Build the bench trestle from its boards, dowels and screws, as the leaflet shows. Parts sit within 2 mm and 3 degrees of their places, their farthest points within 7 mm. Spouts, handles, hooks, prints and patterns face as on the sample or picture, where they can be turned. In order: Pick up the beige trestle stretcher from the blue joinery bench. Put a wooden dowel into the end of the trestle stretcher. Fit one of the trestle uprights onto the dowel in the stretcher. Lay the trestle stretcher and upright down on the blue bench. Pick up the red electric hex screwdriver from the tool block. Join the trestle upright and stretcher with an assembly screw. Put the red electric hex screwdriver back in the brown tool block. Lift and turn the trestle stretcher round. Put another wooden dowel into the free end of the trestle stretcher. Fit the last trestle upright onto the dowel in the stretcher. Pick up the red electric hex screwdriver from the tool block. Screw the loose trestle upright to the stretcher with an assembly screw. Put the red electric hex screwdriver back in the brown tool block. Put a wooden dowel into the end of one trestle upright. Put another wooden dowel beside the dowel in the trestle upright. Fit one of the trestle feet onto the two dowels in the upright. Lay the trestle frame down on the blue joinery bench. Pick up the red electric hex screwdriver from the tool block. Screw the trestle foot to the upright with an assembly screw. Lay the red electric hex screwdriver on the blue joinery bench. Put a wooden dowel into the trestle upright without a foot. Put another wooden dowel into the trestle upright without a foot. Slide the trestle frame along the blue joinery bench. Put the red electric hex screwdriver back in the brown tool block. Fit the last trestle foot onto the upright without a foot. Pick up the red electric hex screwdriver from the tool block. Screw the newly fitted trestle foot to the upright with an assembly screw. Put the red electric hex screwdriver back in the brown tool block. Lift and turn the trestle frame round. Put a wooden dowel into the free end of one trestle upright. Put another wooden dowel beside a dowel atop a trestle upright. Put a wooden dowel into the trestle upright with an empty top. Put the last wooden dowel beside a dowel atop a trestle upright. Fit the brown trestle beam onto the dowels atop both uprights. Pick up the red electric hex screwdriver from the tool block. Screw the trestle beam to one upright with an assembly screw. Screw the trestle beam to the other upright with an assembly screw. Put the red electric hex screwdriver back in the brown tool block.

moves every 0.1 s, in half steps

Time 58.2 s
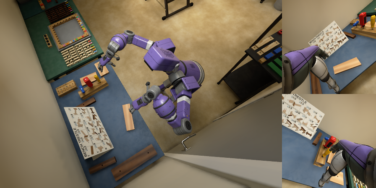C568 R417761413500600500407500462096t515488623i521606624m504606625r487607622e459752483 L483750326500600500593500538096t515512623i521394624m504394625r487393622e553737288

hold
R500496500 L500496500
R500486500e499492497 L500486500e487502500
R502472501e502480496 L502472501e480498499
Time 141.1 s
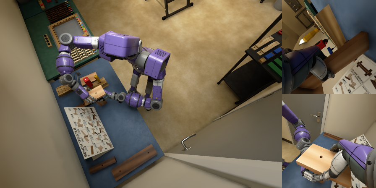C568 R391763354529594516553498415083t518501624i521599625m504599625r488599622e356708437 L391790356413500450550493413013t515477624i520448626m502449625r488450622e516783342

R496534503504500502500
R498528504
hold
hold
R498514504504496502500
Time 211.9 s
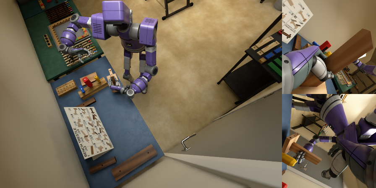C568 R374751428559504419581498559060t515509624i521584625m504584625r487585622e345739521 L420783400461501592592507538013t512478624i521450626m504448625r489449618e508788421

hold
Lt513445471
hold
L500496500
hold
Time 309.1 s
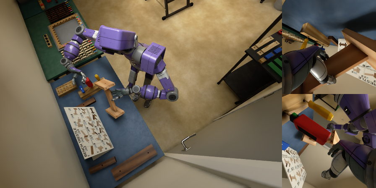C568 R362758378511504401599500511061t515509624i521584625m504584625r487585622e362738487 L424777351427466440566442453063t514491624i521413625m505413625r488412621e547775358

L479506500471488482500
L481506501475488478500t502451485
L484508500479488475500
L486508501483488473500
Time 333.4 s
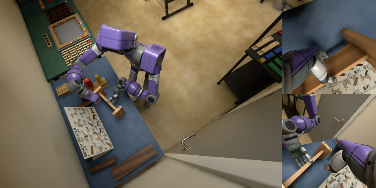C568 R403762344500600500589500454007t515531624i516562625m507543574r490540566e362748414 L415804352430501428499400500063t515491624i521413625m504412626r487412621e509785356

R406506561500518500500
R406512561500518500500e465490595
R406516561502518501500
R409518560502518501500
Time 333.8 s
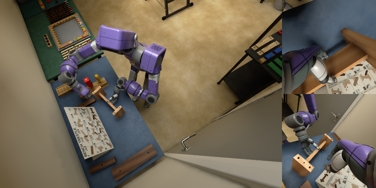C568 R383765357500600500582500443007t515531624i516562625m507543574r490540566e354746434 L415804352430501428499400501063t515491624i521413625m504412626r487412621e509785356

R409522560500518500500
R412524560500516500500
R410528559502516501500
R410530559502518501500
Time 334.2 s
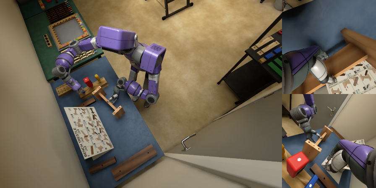C568 R362770371500600500573500431007t515531624i516562625m507543574r490540566e352743453 L415804352430501428499400501063t515491624i521413625m504412626r487412621e509785356

R413534558500518500500
R413538558500518500500
R415542557502516501500
R416546555502516501500e503476540
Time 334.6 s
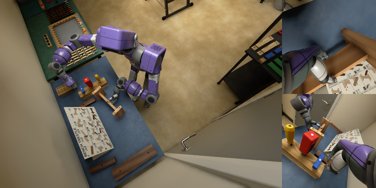C568 R343779383500600500563500423007t515531624i516562625m507543574r490540566e353738466 L415804352430501428499400500063t515491624i521413625m504412626r487412621e509785356

R417552553500516500500 Lt501452486m501518497
R419556554500516500500
R426558549499514502500
R433560546501514503500
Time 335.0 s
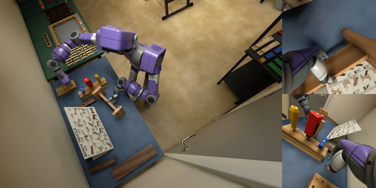C568 R326791395500600500554500416007t515531624i516562625m507543574r490540566e354737471 L415804352430501428499400500063t515491624i521413625m504412626r487412621e509785356

R447556535502510501500
R469548520502506501500
R487536507
R496516503
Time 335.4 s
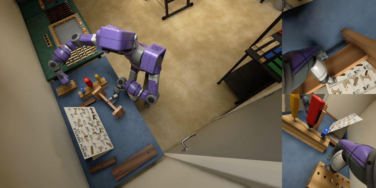C568 R320800398500600501551501414007t515531624i516562625m507543574r490540566e355741469 L415804352430501428499400500063t515491624i521413625m504412626r487412621e509785356

hold
hold
hold
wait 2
R501518498498500499500
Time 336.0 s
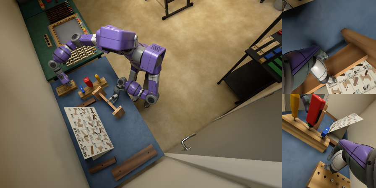C568 R320800398500600501551501414007t515531624i516562625m507543574r490540566e355741469 L415804352431501428499400500063t515491624i521413625m504412626r487412621e509785356

R501536498
R501544498
R499538497
R501532498
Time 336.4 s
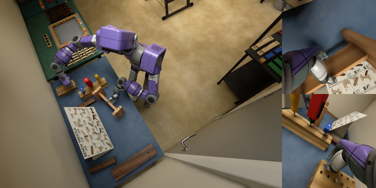C568 R320807398500600500551500414007t515531624i516562625m507543574r490540566e355745467 L415804352431501428499400500063t515491624i521413625m504412626r487412621e509785356

R501524498
R499514502
hold
hold
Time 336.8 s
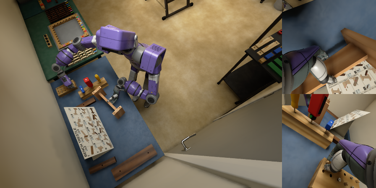C568 R320811398500600500551500414007t515531624i516562625m507543574r490540566e356747466 L415804352431501428499400500063t515491624i521413625m504412626r487412621e509785356

Rt500503500i500499500
Rt500505500i500496500
Rt500505500
Ri500496500
Rt500503499i500498499
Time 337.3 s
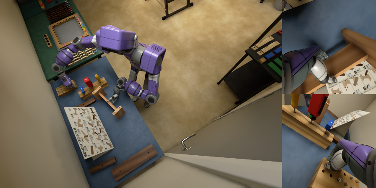C568 R320811398500600500551500414000t515536624i516559625m507544574r490540566e356747466 L415804352431501428499400500063t515491624i521413625m504412626r487412621e509785356

Rt501507498i501494498m500500497r500500497
Rt500501500i500499500m500500501r500500501
Rt500504499i500496499m500500499r500500499
Rt500505498i501494498m500500497r500500497
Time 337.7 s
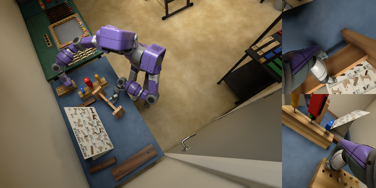C568 R320811398500600500551500414000t515537624i516557625m507543573r490540565e356747466 L415804352431501428499400500063t515491624i521413625m504412626r487412621e509785356

Rt501506498m500500497r500500497
Rm500500497r500500497
Ri501495499m500500497r500500497
hold
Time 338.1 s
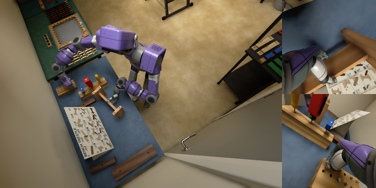C568 R320811398500600500551500414000t515538624i516556625m507544570r490540562e356747466 L415804352431501428499400500063t515491624i521413625m504412626r487412621e509785356

Rm500500497r500501497
hold
Rm500500497
Rm500501498r500501499
R500498500
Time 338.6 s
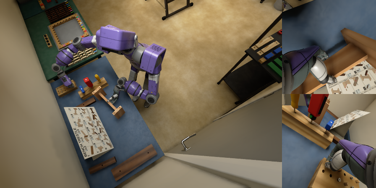C568 R320811398500600500551500414000t515538624i516557625m507544565r490542558e356747466 L415804352431501428499400500063t515491624i521413625m504412626r487412621e509785356

R500490500
R500480500
R500476500
R500472500
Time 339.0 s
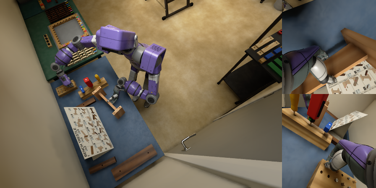C568 R320807398500600500551500414000t515538624i516557625m507545565r490542558e356745467 L415804352431501428499400500063t515491624i521413625m504412626r487412621e509785356

R503464499
R506452497498498499500
R523444478498486499500e493478496
R545440458500476500500
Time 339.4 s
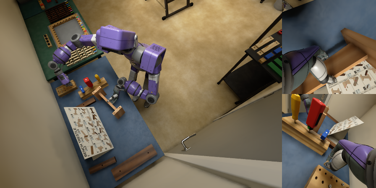C568 R324796395500600499557499418000t515538624i516557625m507545565r490542558e355741468 L415804352431501428499400500063t515491624i521413625m504412626r487412621e509785356

R559442448500468500500
R570446444500466500500
R577446444500464500500
R578450446501464498500
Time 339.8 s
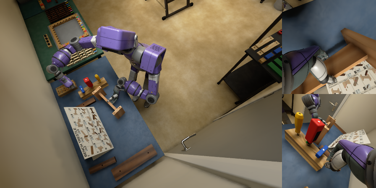C568 R339785383499600500575500434000t515538624i516556625m507545565r490542558e353742461 L415804352431501428499400500063t515491624i521413625m504412626r487412621e509785356

R579452449501464498500
R584454449500464500500
R586456448500464500500
R585458450499466497500
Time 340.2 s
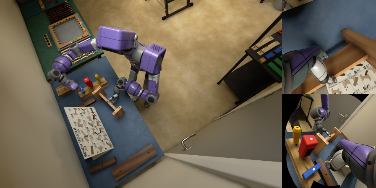C568 R355776373499600500589500454000t515538624i516556625m507545565r490542558e353745448 L415804352431501428499400500063t515491624i521413625m504412626r487412621e509785356

R587462451499466497500e504504428
R590464450500466500500 Lt502452485i499531495r501509500
R592468449500468500500
R592472451500470500500
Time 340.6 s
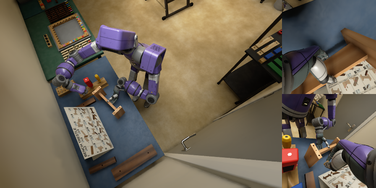C568 R376768361500600500598500480000t515538624i516556625m507545565r490542558e355746432 L415804352431501428499400500063t515491624i521413625m504412626r487412622e509785356

R595476453500472500500
R597480454498476499500e520484429
R597484454499480497500e520480433
R598488457501482498500
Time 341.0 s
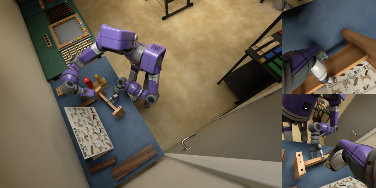C568 R397764351500600500600500497000t515538624i516556625m507545565r490542558e359744416 L415804352431501428499400500063t515491624i521413625m504413626r487412622e509785356

R601494459500484500500
R600494460498488499500
R599498462498492499500
R601502463
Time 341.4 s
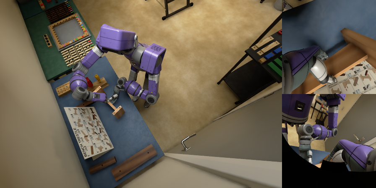C568 R418763343500600500600500506000t515538624i516556625m507545565r490542558e368744401 L415804352431501428499400500063t515491624i521413625m504412626r487412622e509785356

R601508463
R600514465501502498500
R588520467499506497500e545504463
R571526472498510499500
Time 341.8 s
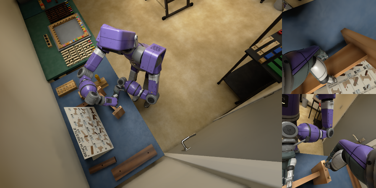C568 R438766335500600500600500503000t515538624i516556625m507545565r490542558e379745390 L415804352431501428499400500063t515491624i521413625m504412626r487412622e509785356

R542534484
R514538494
R500522500
hold
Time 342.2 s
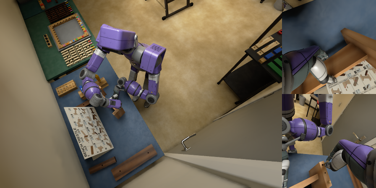C568 R442772334500600500600500501000t515538624i516556625m507545565r490542558e382748389 L415804352431501428499400500063t515491624i521413625m504412626r487412622e509785356

R500500500
hold
R500502500
R502512501
R504522500
R505522498
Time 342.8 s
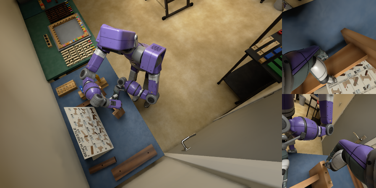C568 R442775334500600500600500501000t515538624i516556625m507545565r490542558e383750390 L415804352430501428499400500063t515491624i521413625m504412626r487412622e509785356

R505518498
R502516501
R500514500
R500508500t501506498i500495498
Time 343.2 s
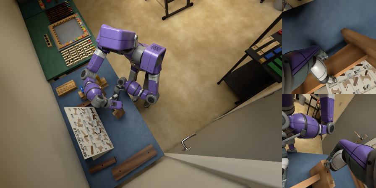C568 R443778333500600499600500501000t515537624i516556625m507545565r490542558e383751390 L415804352431500428499400500063t515491624i521413625m504412626r487412622e509785356

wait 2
Rt502506499
Rt501505499i500497499
Rt500502500i500499500
Rt500499500i500501500
Rt500499500i500501500
Rt501498500i500502500
Rt501498500i500503500
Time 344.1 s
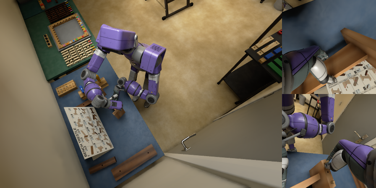C568 R443778333500600500600500501000t515535624i516557625m507545565r490542558e383752390 L415804352431500428499400500063t515491624i521413625m504412626r487412622e509785356

hold
hold
Rt499498500i499502501m500500502r500499504
Ri499502501m500499507r500499505
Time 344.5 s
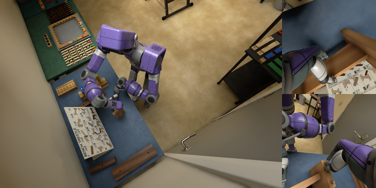C568 R443778333500600500600500501004t515533624i516560625m507545566r490541560e383752390 L415804352431501428499400500063t515491624i521413625m504412626r487412622e509785356

Ri499502500r500499506
Rt500499500i500501500m499501504r500499504
R500498500i500501500m499500502r500499503
R502484501t500499500m500500502
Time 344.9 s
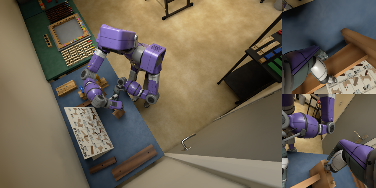C568 R443778333500600500600500501006t515532624i516562625m506545571r490540565e383751390 L415804352431501428499400500063t515491624i521413625m504412626r487412622e509785356

R506470501m500500502r500500501
R515476501m500500502
R521490502
R515506501
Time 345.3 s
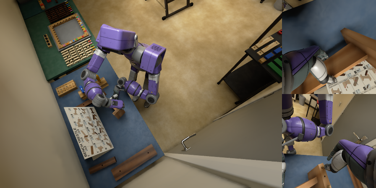C568 R446774334500600500600500501006t515532624i516562625m506544574r490540566e384750389 L415804352431501428499400500063t515491624i521413625m504412626r487412622e509785356

R506514501
R502520501
R500522500
R500526500
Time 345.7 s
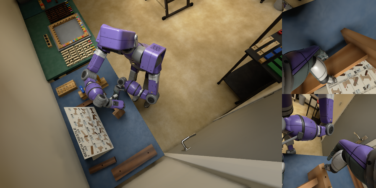C568 R446777334500600499600500501007t515531624i516562625m506544574r490540566e385751389 L415804352431501428499400500063t515491624i521413625m504412626r487412622e509785356

R500528500
R499530502
R499532502
R500532500t501499501
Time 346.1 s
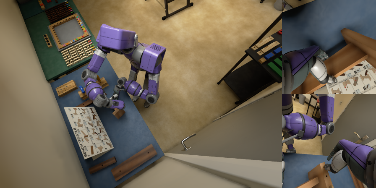C568 R446778334500600499600500501005t514533623i516562625m506544574r490540566e385752389 L415804352431500428499400501063t515491624i521413625m504412626r487412622e509785356

hold
Rt501498502
hold
R502528501t501497502
R502518501t501497502
R502504501t501497502
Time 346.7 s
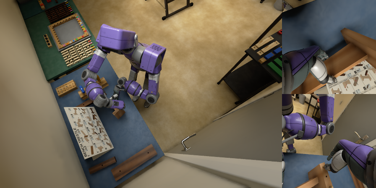C568 R446778334499600499600501501006t515532624i516562625m506544574r490540566e385751389 L415804352430501428499400500063t515491624i521413625m504413626r487412622e509785356

R502488501t501497502
R500472500 Lt503451485m500518496r500508500
R500464500t501500500
R500470500t500502499
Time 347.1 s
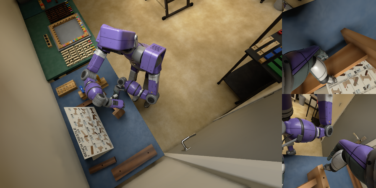C568 R446772334500600499600500501008t516530626i516562625m506544574r490540566e385749388 L415804352430501428499400500063t515491624i521413625m504412625r487412622e509785356

R500484500
Rt499501499
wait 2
Ri500501500
Rt500495501i500507501m500499504r500500501
Rt500482503i499521503m499505523r500498514
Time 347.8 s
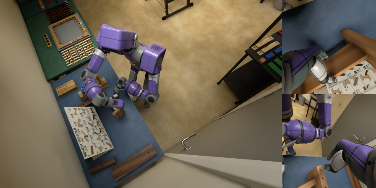C568 R446771334500600500600500501008t515531625i516564626m506544575r490540566e385748388 L415804352430501428499400501063t515491624i521413625m504412625r487412622e509785356

Rt500468501i502531501m498528544r498511540
Rt500464498i504534498m497552544r497547554
Rt500473496i506524496m498552527r496565540
Rm501537507r499549516
